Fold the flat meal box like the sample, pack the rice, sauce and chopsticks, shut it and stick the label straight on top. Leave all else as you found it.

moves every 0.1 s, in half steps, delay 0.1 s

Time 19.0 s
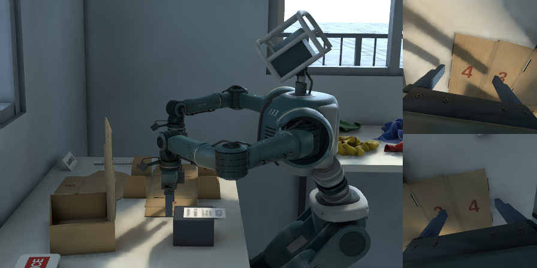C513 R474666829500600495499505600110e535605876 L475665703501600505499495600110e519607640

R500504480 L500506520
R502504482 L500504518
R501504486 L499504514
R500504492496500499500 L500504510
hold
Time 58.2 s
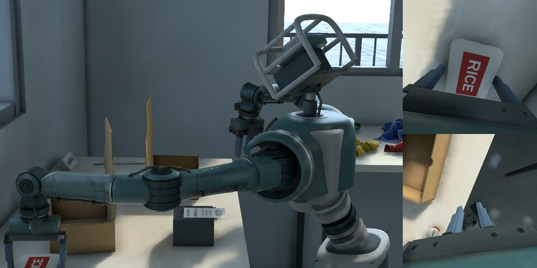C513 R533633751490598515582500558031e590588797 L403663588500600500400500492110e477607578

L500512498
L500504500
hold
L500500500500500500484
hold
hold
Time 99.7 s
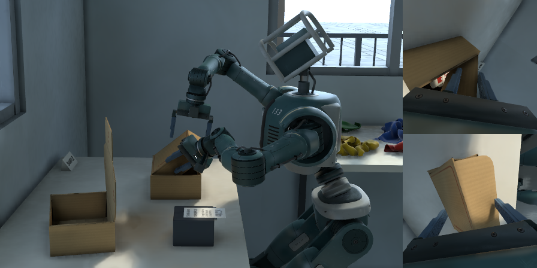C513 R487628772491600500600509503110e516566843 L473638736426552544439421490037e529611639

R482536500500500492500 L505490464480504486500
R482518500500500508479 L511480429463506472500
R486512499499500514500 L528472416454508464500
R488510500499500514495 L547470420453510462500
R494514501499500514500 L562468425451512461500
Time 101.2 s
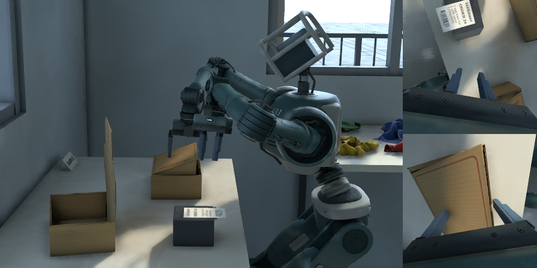C513 R485642771492600499600508505102e512572842 L503622697488597477412500547037e534581640

hold
hold
R516510501500500490508
R526516501501500484500
R526520501501500486500
R520524500
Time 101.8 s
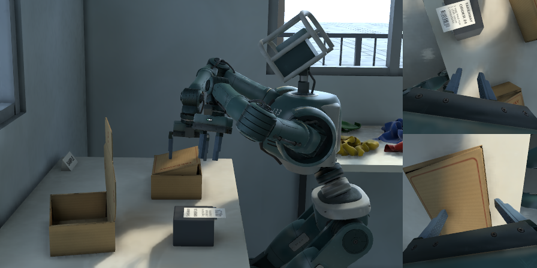C513 R488643772497600499600503504110e512573842 L503622697488597477412500547037e534581640

R512524500
R506522501
R504514501500500498500
R504512501
hold
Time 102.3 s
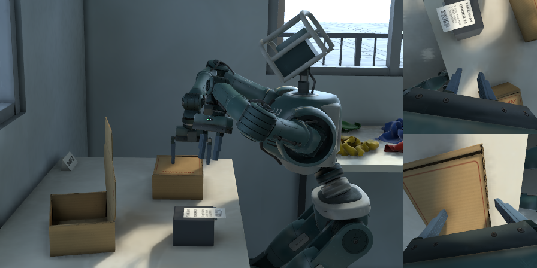C513 R490647772498600499600502504110e511575842 L503621697488597477412500547037e534581640

hold
R503466505494528499460
R503424515487556503460
R500408541484568509460e558454563
R501426572483566511460
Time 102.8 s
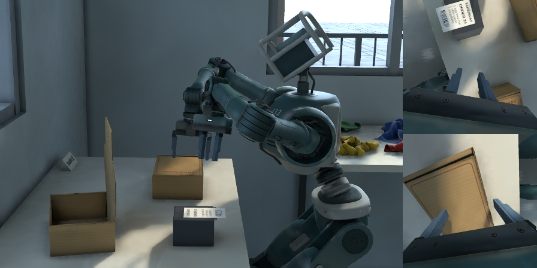C513 R490639773495600496599504484101e514571846 L503622697488597477412500547037e534581640

R499446594483568511460
R499464602485566511460
R498472606485566511460
R500476608485566511466e585528581
R500478610485568511500e587536573
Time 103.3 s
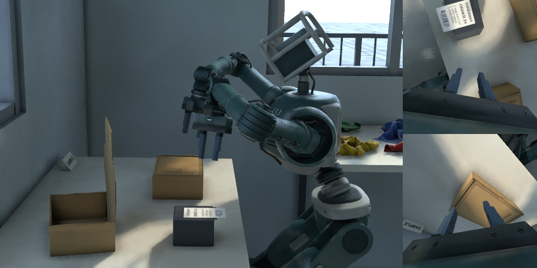C513 R490626797479597489570507429056e535570870 L503622697488597477412500547037e534581640

R498480608485568511500e581546562
R498482608485568511500e577556555
R498482610485566511500e570560545
R500482610485566511500
R499482602488562510500
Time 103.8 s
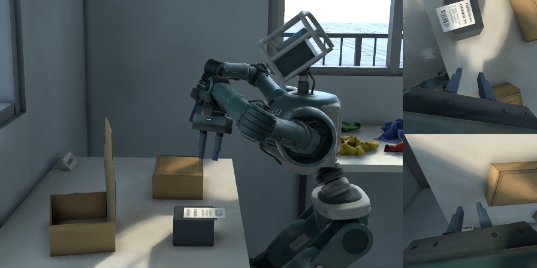C513 R490620826463593493514499401031e557584886 L503621697488597477412500547037e534581640

R499488565493540505500
R499496526500516502500
hold
hold
hold
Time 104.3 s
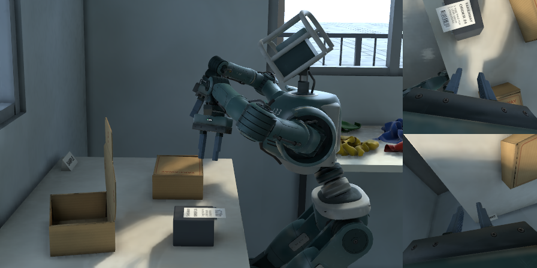C513 R490618840458591500484493401031e565592890 L503622697488597477412500547037e534581640

B499501500
B498504500
B497507500
B496509500
B495511500
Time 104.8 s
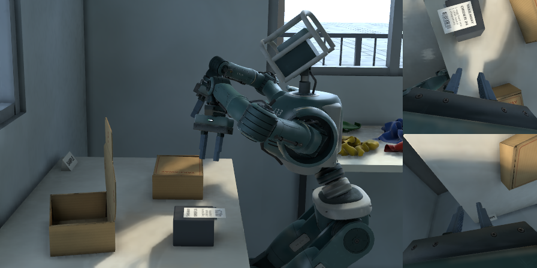C513 R491618838458591500485493401031e565592888 L504622695488597477412500547037e535581638

B493514500
B492517500
R500498498 B491519501
B490522501
B489524500
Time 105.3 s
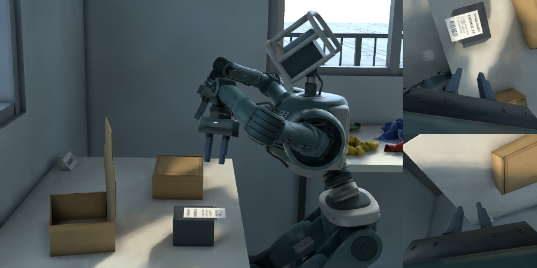C513 R495618829458591500485493401031e569591880 L508622687488597477412500547037e538581631

B488526500
B487528500
B486529501
B485531501
B484533500
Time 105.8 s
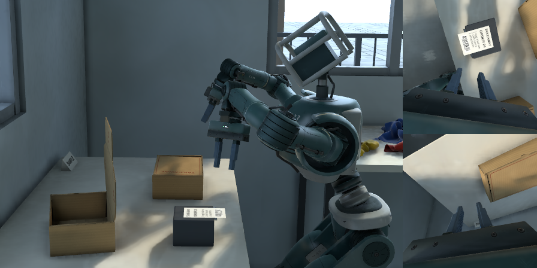C513 R502618814458591500485493401031e575591866 L515622672488597477411500547037e545581616

B484535500
B484536500
B483537501
B482538501
B481539501
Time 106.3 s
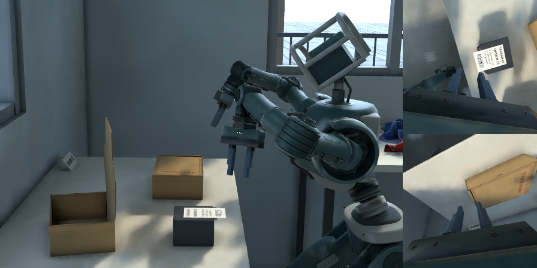C513 R511618795458591500485493401031e584591847 L524622653488597477411500546037e554581598

B481539500
B481540500
B481541500
B481541501
B481541501
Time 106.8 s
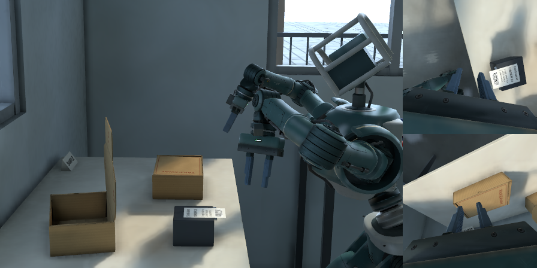C513 R521618774458591500485493401031e594591826 L535622631488597477411500546037e565581576

B481541501
B481540500
B481540500
B482539501
B482538501
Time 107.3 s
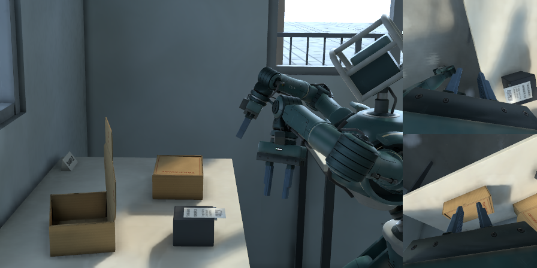C513 R531618752458591500485493401031e604591805 L546622610488597477411500546037e576581555

B483537501
B483536500
B484535500
B484533500
B485531501
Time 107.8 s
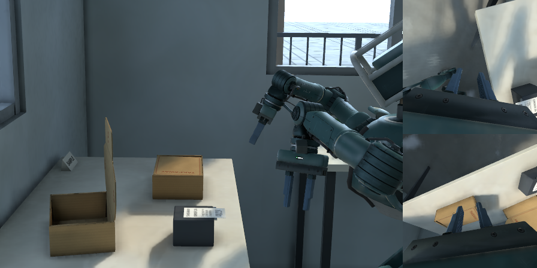C513 R540618732458591500486493401031e613591785 L555622590488597477411500546037e585581535

B486530501
B487528500
B488526500
B489523500
B490521501
